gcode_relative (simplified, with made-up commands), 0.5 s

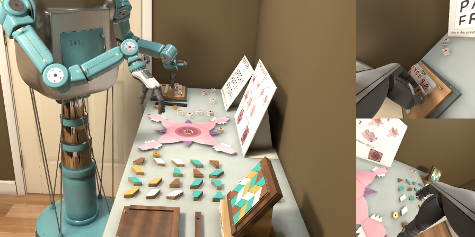R 478 51 197, 0 0 -100, 100 0 0, 96, tips 15 -12 123, 21 106 124, 4 106 125. L 80 555 77, 0 0 -100, 64 -77 0, 10, tips 15 -29 124, 15 -63 125, 7 -45 63. Base. Camera 1551 -892 733, -65 66 -38, 70 71 3

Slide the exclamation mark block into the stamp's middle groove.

T2 G91 G1 X-0.2 Y-21.9 Z-18.1 A0.1 B0.2 C2.7 S0.0
